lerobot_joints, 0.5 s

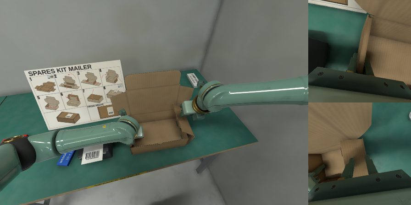R joints 99 42 -113 115 77 -65 94, 492 -144 929, 38 17 -91, 17 -98 -10, 33. L joints 54 29 -81 109 62 -107 120, 445 107 822, 39 6 -92, 15 -99 -1, 15. Torso joints 344. Base. Head 0 47. Camera 142 1 1380, 68 0 -73, 0 -100 0
{"right_j1.pos": 98.9, "right_j2.pos": 41.7, "right_j3.pos": -113.3, "right_j4.pos": 114.8, "right_j5.pos": 76.8, "right_j6.pos": -65.2, "right_j7.pos": 93.9, "right_grip.pos": 30, "left_j1.pos": 54.3, "left_j2.pos": 29.1, "left_j3.pos": -81.2, "left_j4.pos": 108.7, "left_j5.pos": 61.8, "left_j6.pos": -106.6, "left_j7.pos": 119.7, "left_grip.pos": 14, "t1.pos": 343.8, "forward.pos": 0.0, "left.pos": 0.0, "turn_left.pos": 0.0, "pan.pos": 0.1, "tilt.pos": 46.9}

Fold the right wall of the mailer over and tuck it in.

{"right_j1.pos": 96.5, "right_j2.pos": 35.6, "right_j3.pos": -115.3, "right_j4.pos": 112.8, "right_j5.pos": 72.7, "right_j6.pos": -71.5, "right_j7.pos": 102.9, "right_grip.pos": 100, "left_j1.pos": 54.2, "left_j2.pos": 28.5, "left_j3.pos": -81.4, "left_j4.pos": 108.6, "left_j5.pos": 60.6, "left_j6.pos": -107.4, "left_j7.pos": 120.6, "left_grip.pos": 14, "t1.pos": 343.5, "forward.pos": 0.0, "left.pos": 0.0, "turn_left.pos": 0.0, "pan.pos": 0.0, "tilt.pos": 47.0}
